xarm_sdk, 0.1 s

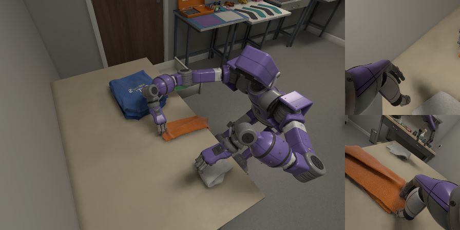R 644 -149 819, 0 0 -100, 5 100 0, 33, tips 15 22 124, 21 71 126, 4 71 125, -12 73 122. L 617 216 948, 14 -2 -99, -98 17 -14, 43, tips 15 -18 124, 21 -76 126, 4 -76 126, -13 -76 122. Base. Camera 952 510 1697, -34 -59 -73, -88 48 2
right.set_servo_cartesian([643.8, -149.0, 818.8, 179.8, 0.1, 177.0])
right.set_gripper_position(296)
right.move_thumb(14.8, 22.4, 124.1)
right.move_index(21.1, 70.6, 125.7)
right.move_middle(4.1, 71.0, 125.1)
right.move_ring(-12.4, 72.6, 121.7)
left.set_servo_cartesian([617.3, 216.4, 947.6, -171.9, 0.1, -99.7])
left.set_gripper_position(382)
left.move_thumb(14.6, -17.9, 124.5)
left.move_index(21.2, -76.3, 125.6)
left.move_middle(3.6, -75.8, 125.6)
left.move_ring(-13.0, -76.0, 121.7)
base.move(0.0, 0.0, 0.0)

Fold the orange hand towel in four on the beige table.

right.set_servo_cartesian([643.8, -149.1, 815.8, 180.1, 0.0, 177.0])
right.set_gripper_position(208)
right.move_thumb(15.8, 31.4, 123.1)
right.move_index(21.1, 64.6, 124.7)
right.move_middle(4.1, 69.0, 125.1)
right.move_ring(-12.4, 64.6, 121.7)
left.set_servo_cartesian([617.6, 216.4, 947.4, -171.9, 0.1, -99.7])
left.set_gripper_position(380)
left.move_thumb(14.8, -17.8, 124.5)
left.move_index(21.2, -76.5, 125.6)
left.move_ring(-12.9, -75.2, 121.7)
base.move(-0.1, 0.0, 0.0)
